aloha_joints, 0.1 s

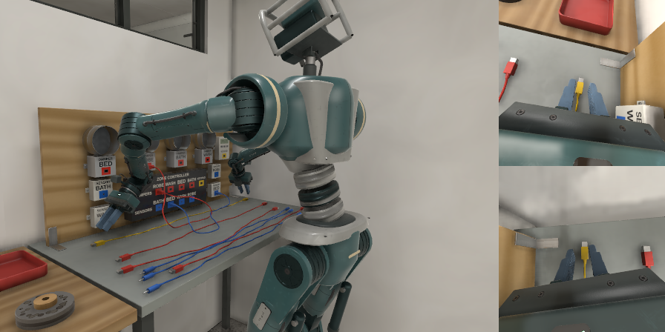R joints 79 18 -118 39 -109 67 -74, 643 -354 851, 19 -53 -82, -94 -34 0, 28. L joints 80 33 -117 66 -116 91 -38, 513 406 860, -12 70 -70, 99 17 0, 25. Torso joints 449. Base. Camera -494 762 1188, 70 -70 -13, -71 -71 2
[1.393, 0.574, -2.037, 1.144, -2.020, 1.593, -0.667, 0.23, 1.375, 0.322, -2.056, 0.679, -1.909, 1.165, -1.299, 0.25, 0.449, 0.000, 0.000, 0.000]

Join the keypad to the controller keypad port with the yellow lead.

[1.372, 0.566, -2.040, 1.115, -2.028, 1.570, -0.668, 0.23, 1.375, 0.322, -2.056, 0.679, -1.909, 1.165, -1.299, 0.25, 0.449, 0.000, 0.000, 0.000]
